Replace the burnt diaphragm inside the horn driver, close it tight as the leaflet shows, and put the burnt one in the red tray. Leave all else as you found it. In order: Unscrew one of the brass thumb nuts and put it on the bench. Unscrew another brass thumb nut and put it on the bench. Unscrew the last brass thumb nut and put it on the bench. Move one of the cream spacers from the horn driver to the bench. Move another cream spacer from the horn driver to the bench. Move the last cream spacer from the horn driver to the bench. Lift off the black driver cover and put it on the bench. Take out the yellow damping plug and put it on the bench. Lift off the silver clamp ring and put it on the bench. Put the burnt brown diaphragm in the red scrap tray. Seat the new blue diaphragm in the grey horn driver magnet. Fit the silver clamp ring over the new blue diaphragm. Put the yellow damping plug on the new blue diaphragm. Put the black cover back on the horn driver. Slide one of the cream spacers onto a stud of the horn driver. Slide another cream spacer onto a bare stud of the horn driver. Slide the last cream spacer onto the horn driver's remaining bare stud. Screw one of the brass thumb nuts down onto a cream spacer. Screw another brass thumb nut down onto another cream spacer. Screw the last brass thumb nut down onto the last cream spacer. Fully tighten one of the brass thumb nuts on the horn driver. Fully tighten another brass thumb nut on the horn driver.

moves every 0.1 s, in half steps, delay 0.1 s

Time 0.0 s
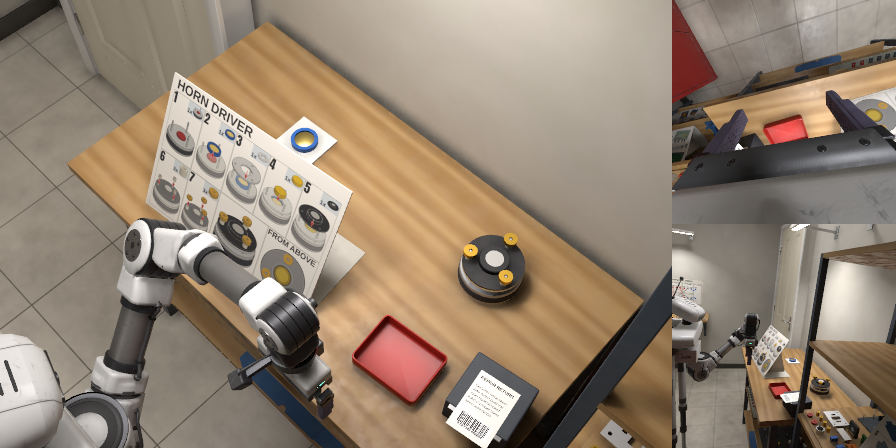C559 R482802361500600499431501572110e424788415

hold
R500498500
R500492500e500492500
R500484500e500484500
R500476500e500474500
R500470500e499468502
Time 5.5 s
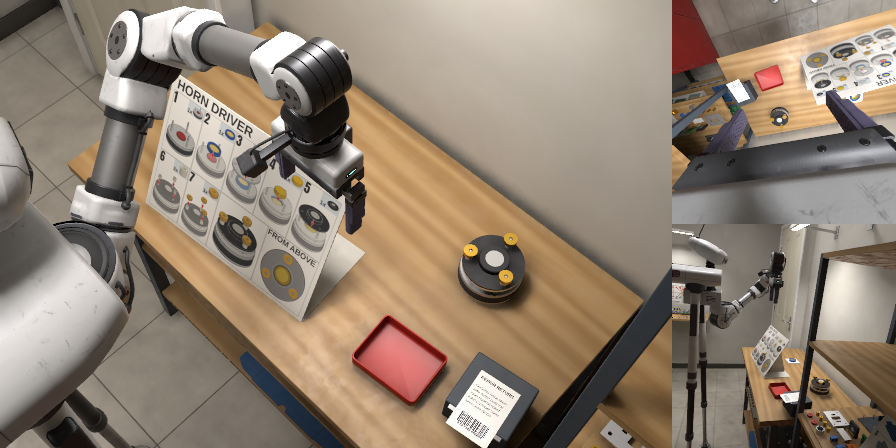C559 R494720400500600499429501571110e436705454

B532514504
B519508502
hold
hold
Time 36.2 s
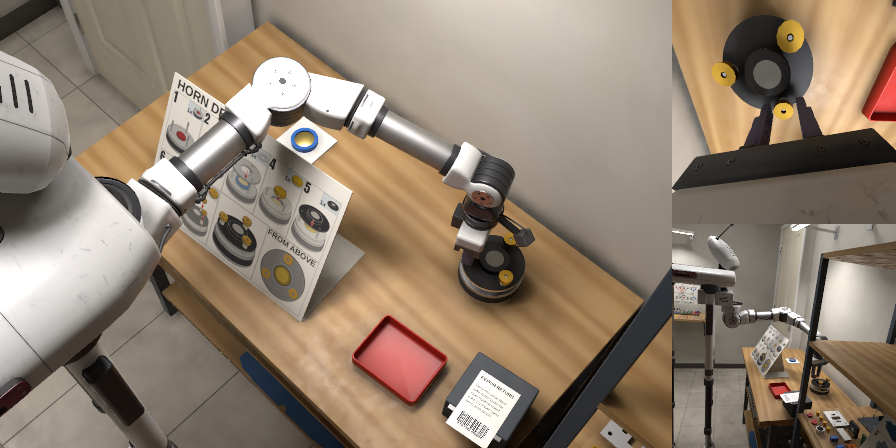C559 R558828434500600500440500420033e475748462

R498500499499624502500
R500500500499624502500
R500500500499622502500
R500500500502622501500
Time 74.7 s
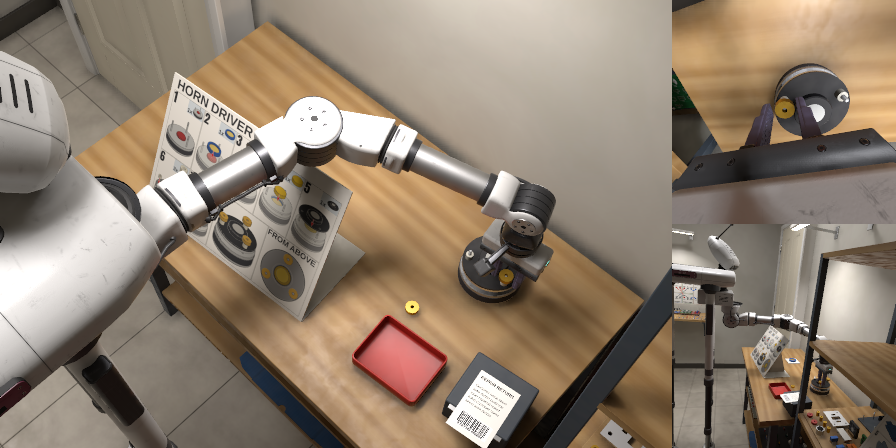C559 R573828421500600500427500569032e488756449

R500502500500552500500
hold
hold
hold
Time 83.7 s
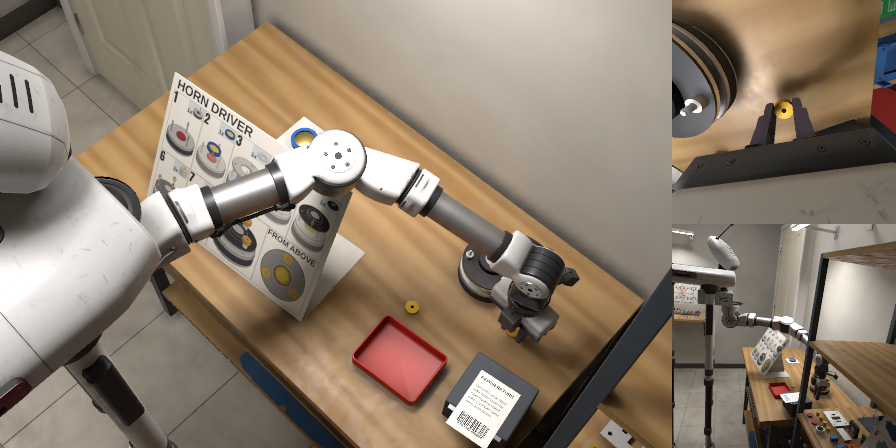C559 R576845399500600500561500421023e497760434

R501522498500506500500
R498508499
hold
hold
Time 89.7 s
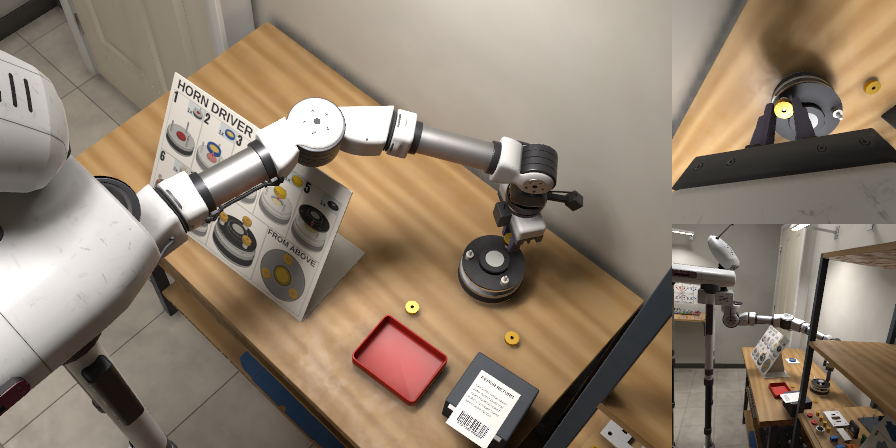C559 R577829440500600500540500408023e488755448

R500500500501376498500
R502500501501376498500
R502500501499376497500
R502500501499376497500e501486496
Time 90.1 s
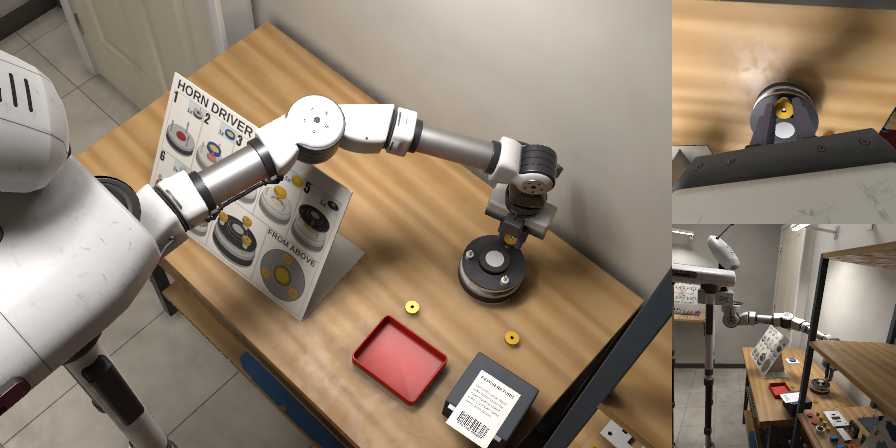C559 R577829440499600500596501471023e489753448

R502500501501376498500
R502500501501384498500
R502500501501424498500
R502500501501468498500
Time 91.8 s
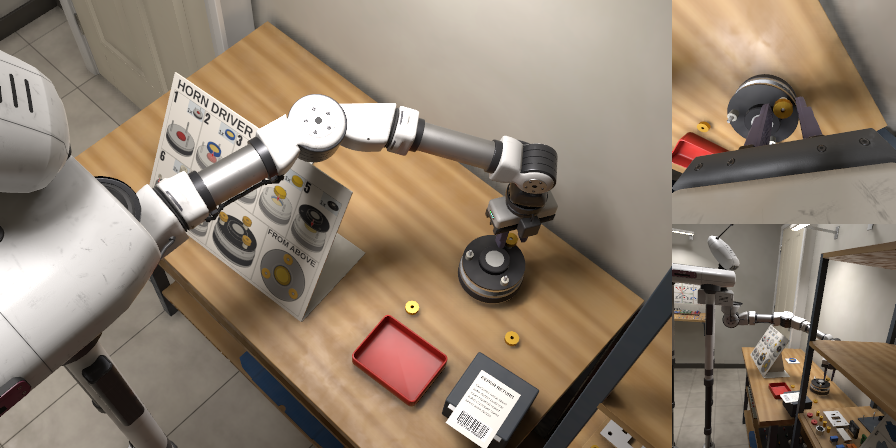C559 R577829440500600500599500517033e489752447

R498502499499622502500
R500502500499622502500
R502500501501624503500
R502500501499624502500
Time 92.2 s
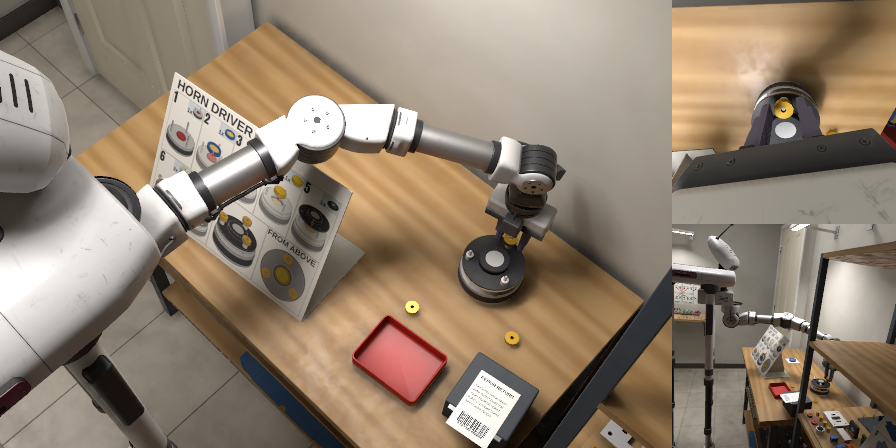C559 R577829440500600500570500429033e489754448

R501500498499622502500
R500500500500622500500
R500498500500622500500
R500500500499622502500
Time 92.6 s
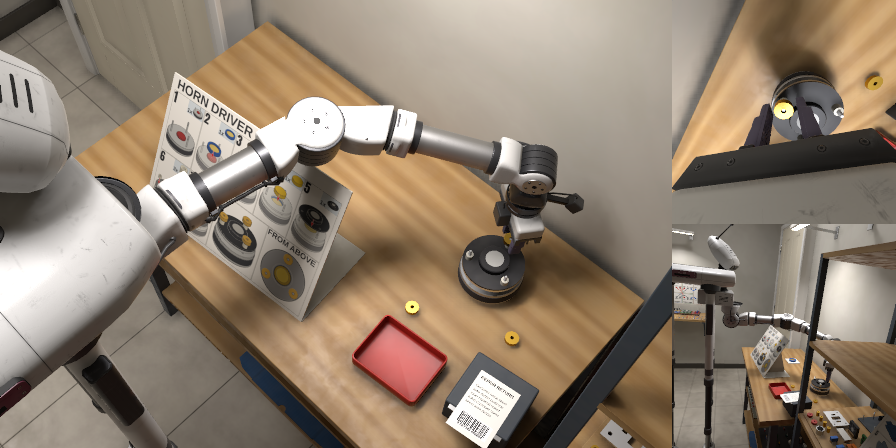C559 R577829440500600500492500400033e488755449

R500500500501622503500
R500502500499624502500
R500502500499624502500
R500500500499622502500
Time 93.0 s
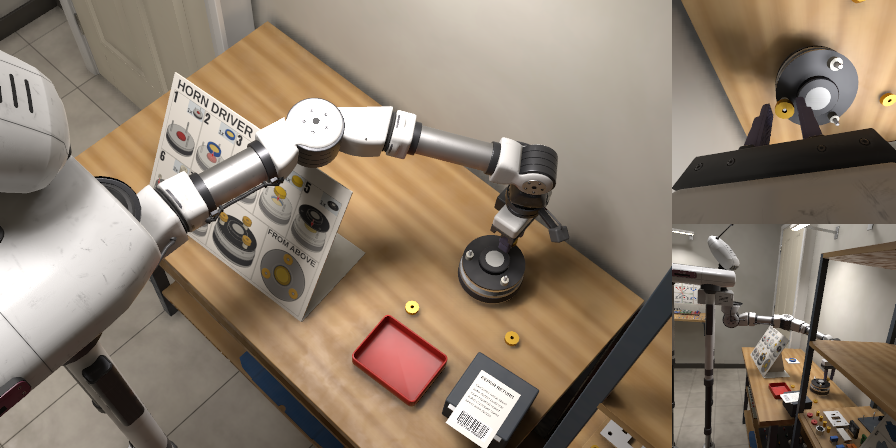C559 R577829440500600500419500441033e488757449

R500498500500622500500
R500500500500622500500
R500500500499622502500
R500500500501622503500
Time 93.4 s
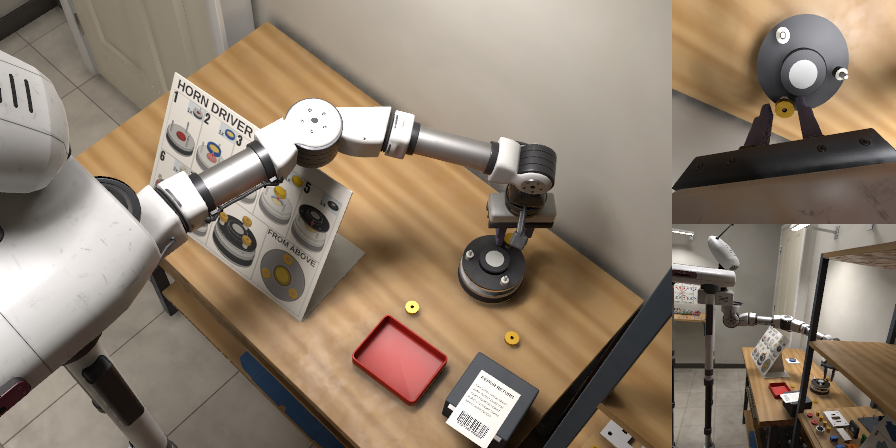C559 R577829440500600500402500522033e488758449

R500500500501624503500
R500502500500616500487
R500500500500576500500
hold
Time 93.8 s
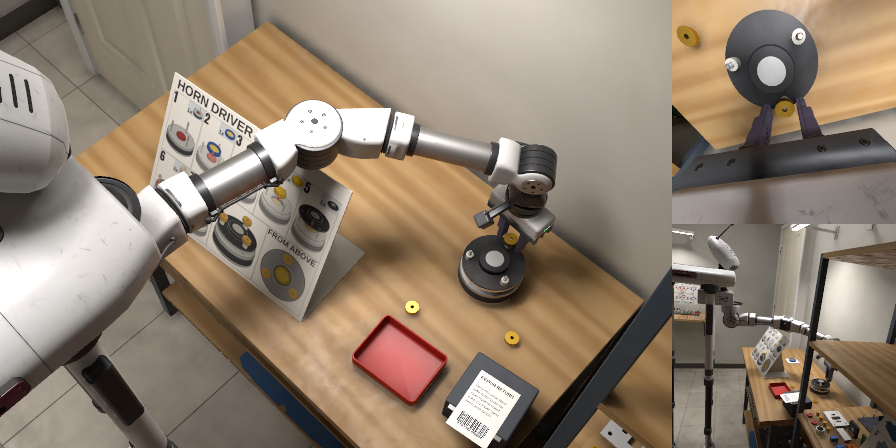C559 R577829440501600500443500582033e488759450

hold
hold
hold
R501500498500492500500
R501500498500454500500
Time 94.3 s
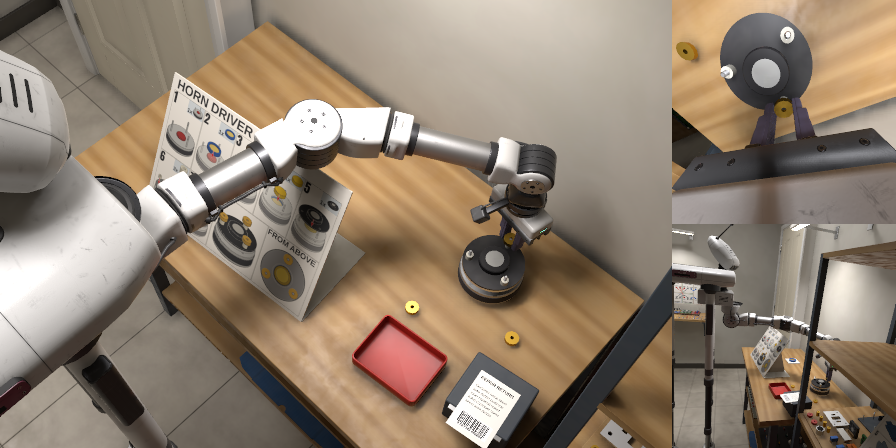C559 R577829440500600500443500582023e488759450

R501500498498410499500
R501500498499382497500
R501500498501376498500
R501500498501378498500
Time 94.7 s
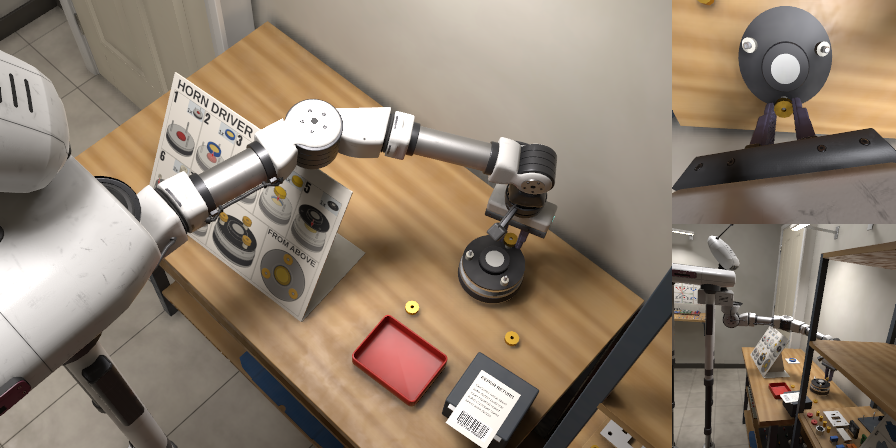C559 R577829440500600501403500524023e488758449

R501500498499378497500
R501500498499378497500
R503500499499376497500
R503500499501378498500
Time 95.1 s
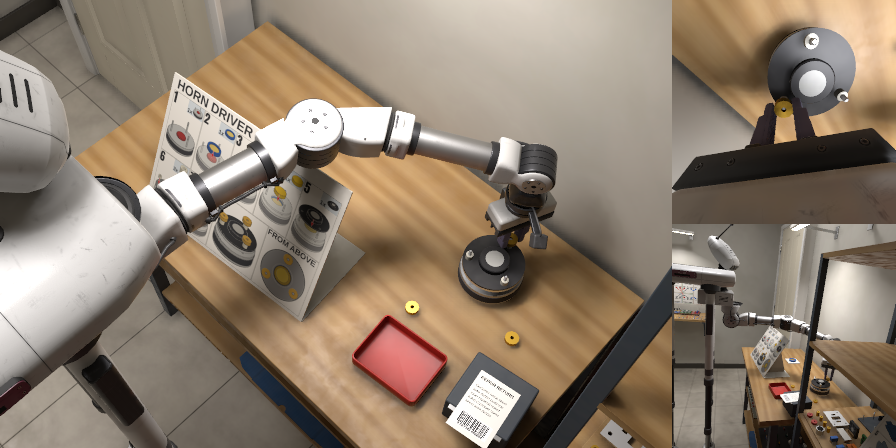C559 R577829440499600500412499452023e488757449

R503500499501378496500e501484498
R503500499501378496500
R503500499501376496500
R503500499501376496500
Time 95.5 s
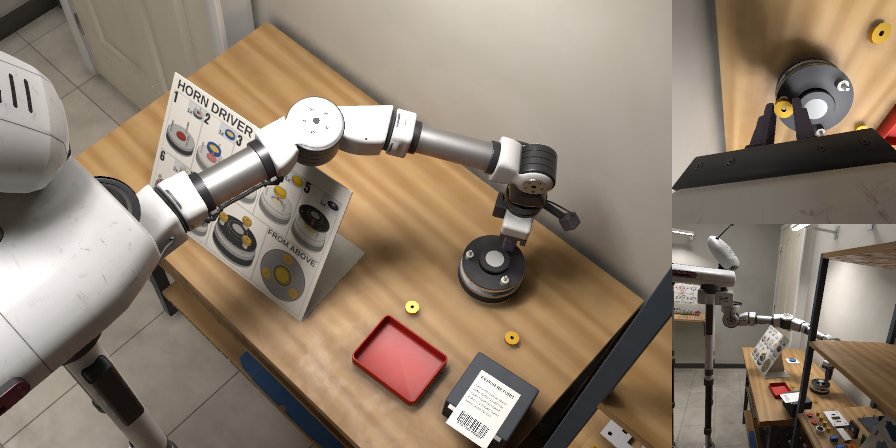C559 R577829440499600500479500402023e488755448

R503500499501378496500
R502500501501378498500
R502500501501376498500
R502500501501376498500
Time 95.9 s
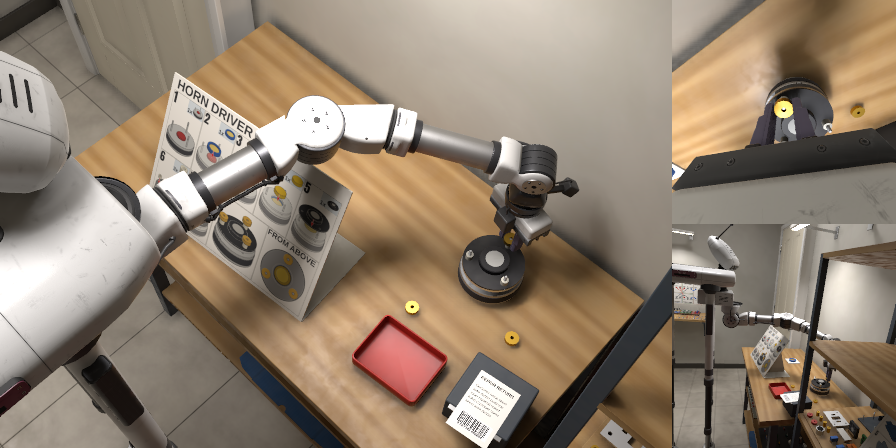C559 R577829440499600500568501427023e489754448

R502500501501378498500
R502500501501378498500
R502500501501378496500
R502500501501376496500
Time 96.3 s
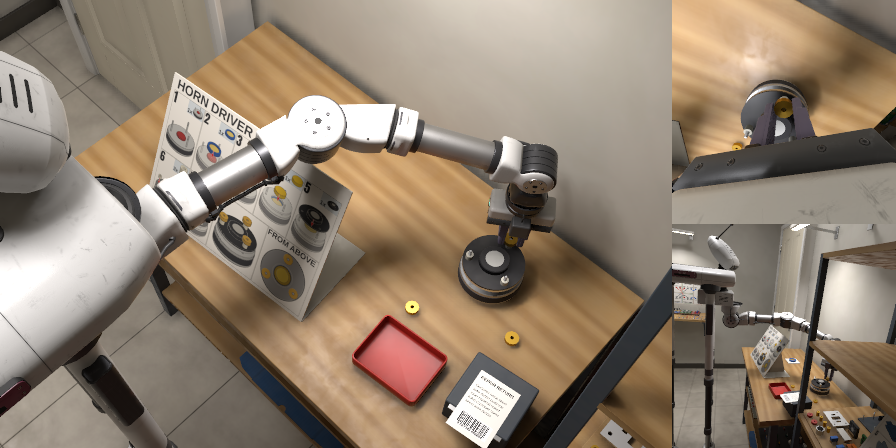C559 R577829440499600500600501493023e489753447

R501500503501384498500
R501500503501424498500
hold
hold
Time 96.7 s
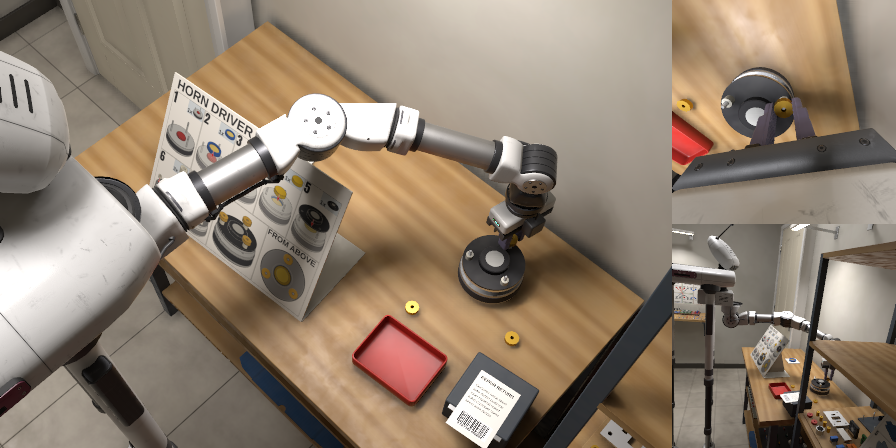C559 R577829440500600500584500555023e489751447

R502500501500500500500
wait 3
R499500502501500498510
hold
R501500503500500500500
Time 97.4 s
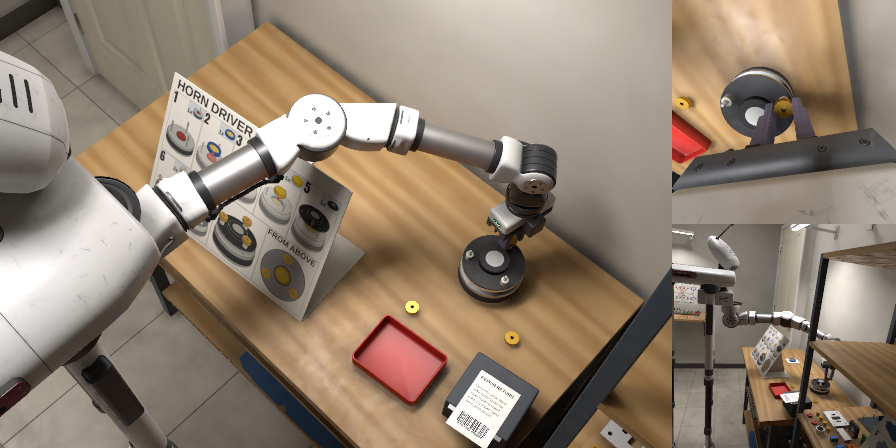C559 R577829440500600500583500556023e489751447

hold
hold
hold
R499500497500526500500
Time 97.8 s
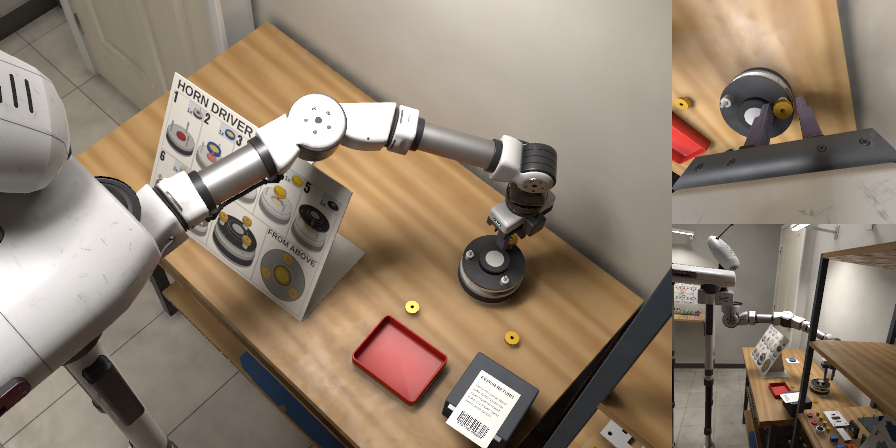C559 R577829440500600500583500556033e489751447

R500500500500572500500
R500500500499608502500
R500500500499620502500
R498502499499622502500
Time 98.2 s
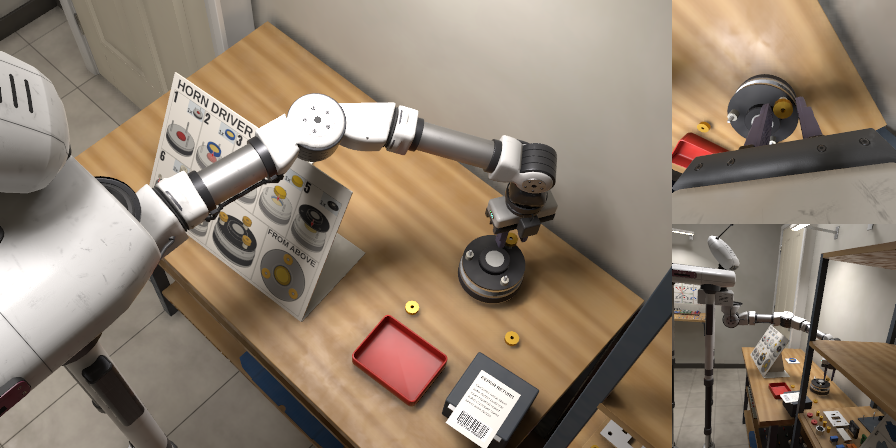C559 R577828440500600500600500506033e489753447

R500500500500622500500
R500500500500622500500
R500500500502624501500
R500502500501624503500
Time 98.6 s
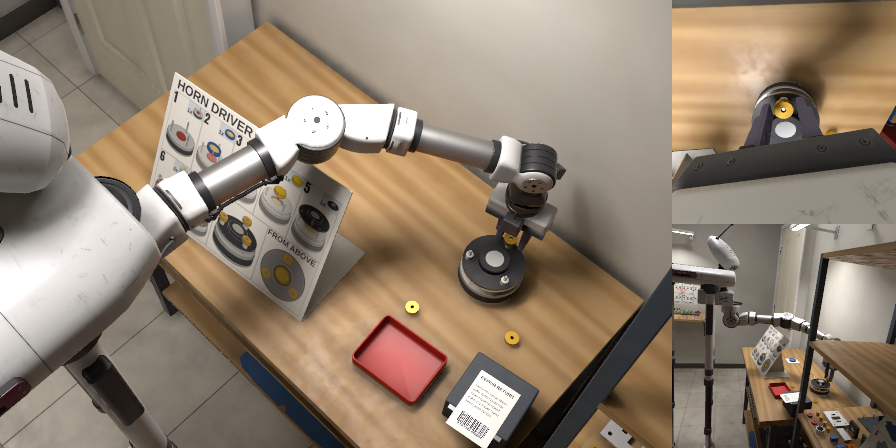C559 R577828440500600500578500437033e489754448

R500500500499622502500
R501500498499622502500
R500500500500622500500
R500500500500624500500
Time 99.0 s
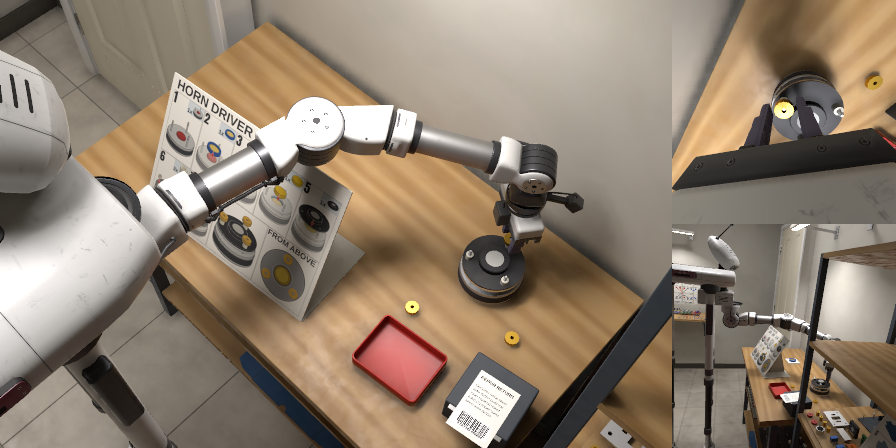C559 R577829440500600500492500400033e488756449

R500500500499622502500
R500500500501622503500
R501500498501622503500
R500500500499624502500
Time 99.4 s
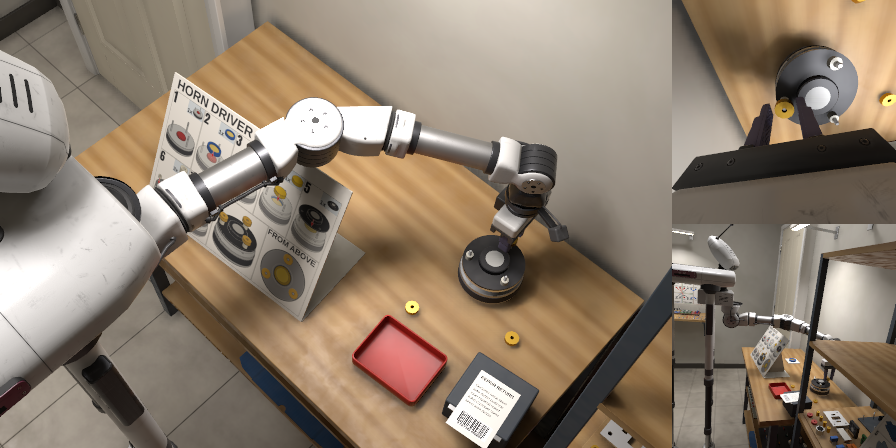C559 R577828440500600501420500440033e488757449

R500500500499624502500
R499500502499622502500
R500500500500622500500
R500500500500622500500
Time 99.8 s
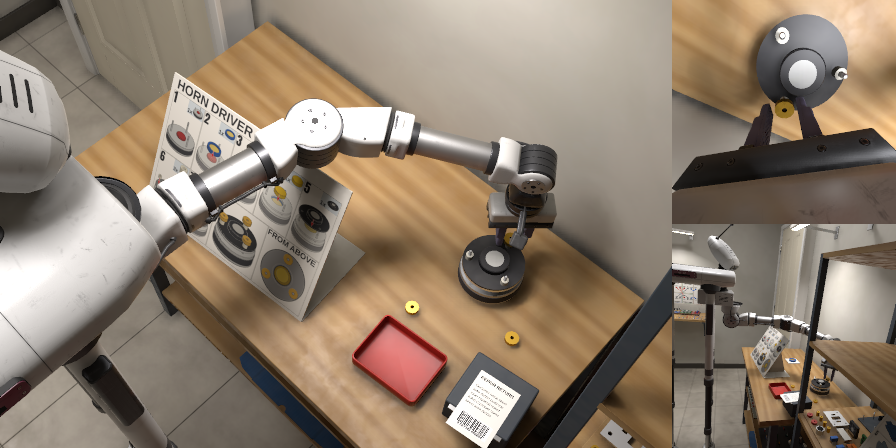C559 R577828440500600500402500522033e488758449

R500500500501622503500
R500500500501596503487
R501502498500552500500
R500500500500516500500
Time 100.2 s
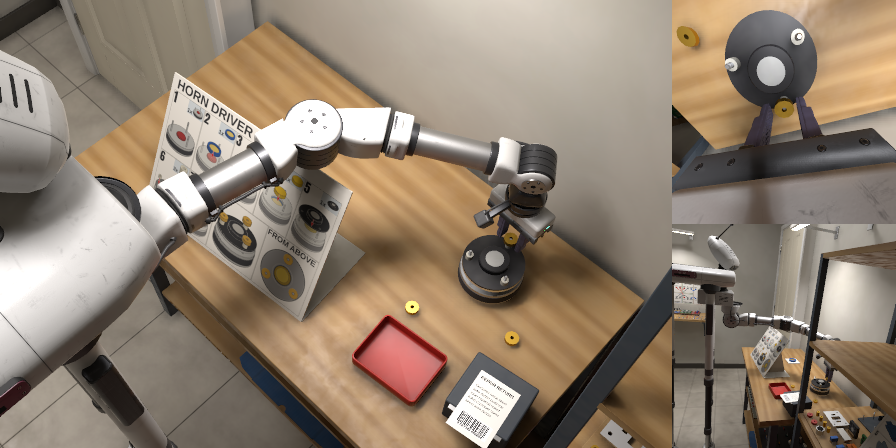C559 R577828440500600500443500582033e488759450

R500500500
hold
hold
R500500500500474500500
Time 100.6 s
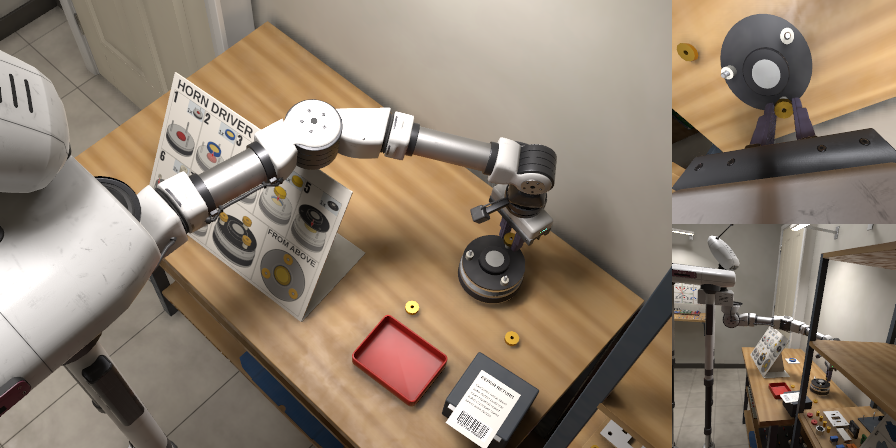C559 R577829440500600500445500583023e488759450

R500500500500428500500
R500500500501392498500
R501500498501380498500
R501500498499378497500
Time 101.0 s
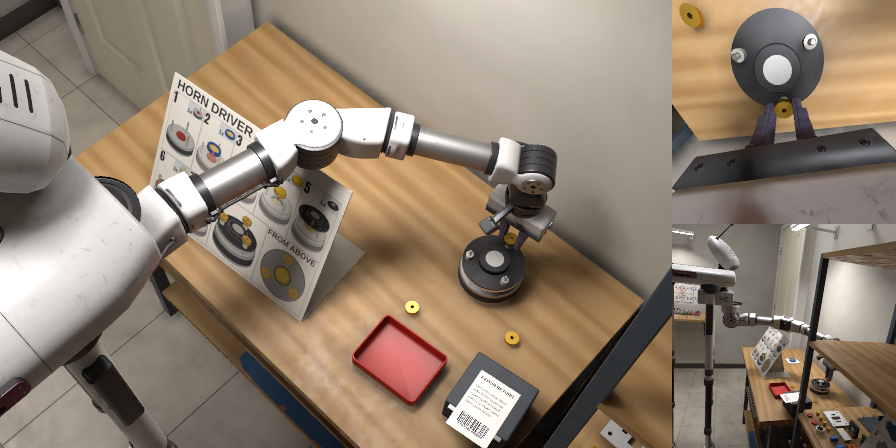C559 R577829440500600500416500554023e488758449

R503500499499378497500
R502500501499378497500
R502498501501376498500
R502498501501376498500e499486497
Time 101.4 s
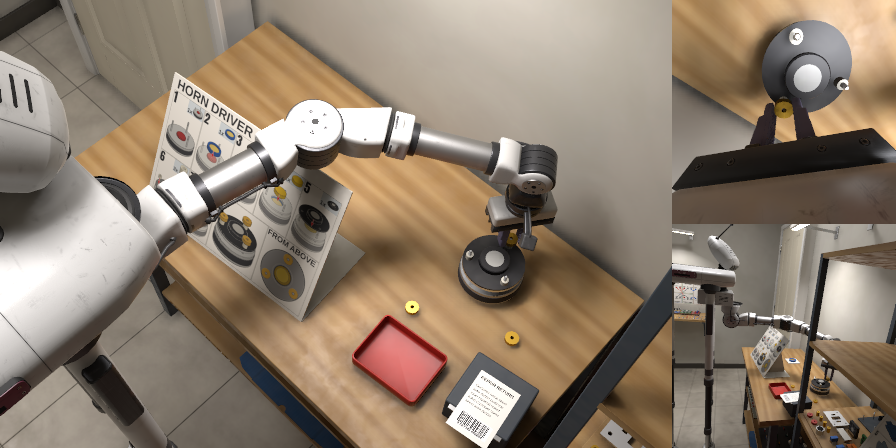C559 R577829440499600500408499462023e488758449

R502500501501378496500
R503500499501378496500
R502498501501376496500
R502498501501376498500
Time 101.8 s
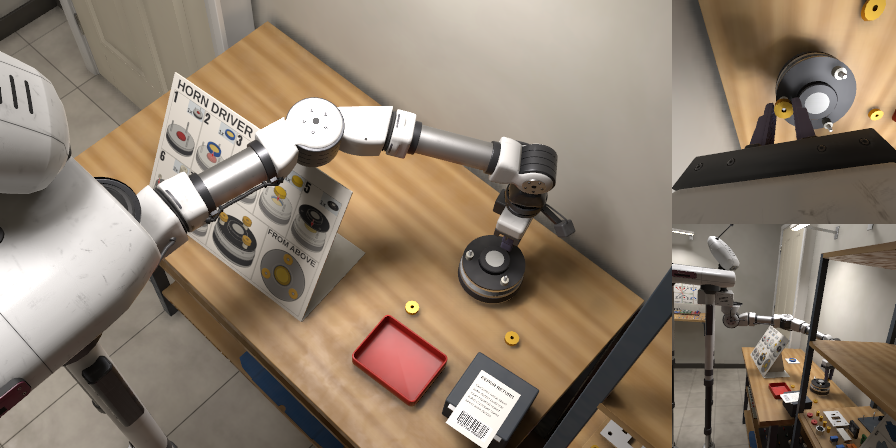C559 R577829440499600500469500405023e488755448

R502498501501378498500
R502498501501378498500
R502498501501378496500
R502498501501376496500
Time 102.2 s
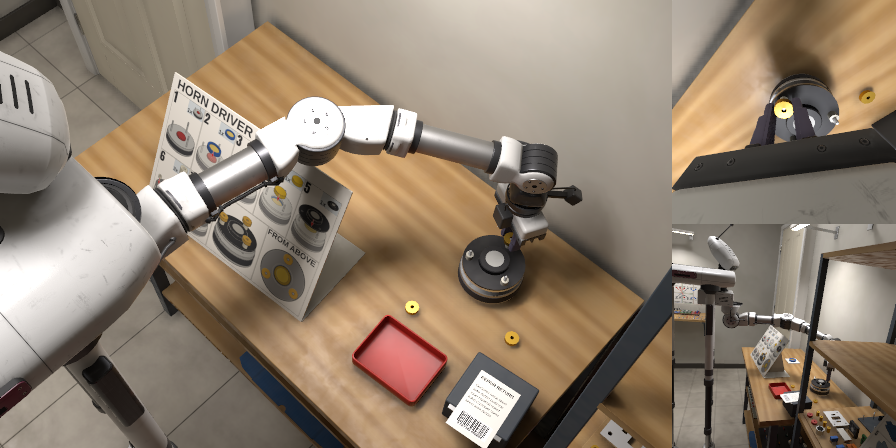C559 R577829440499600500551500414023e489754448

R502498501501376498500
R502498501501378498500
R502498501501378498500
R502498501501378498500
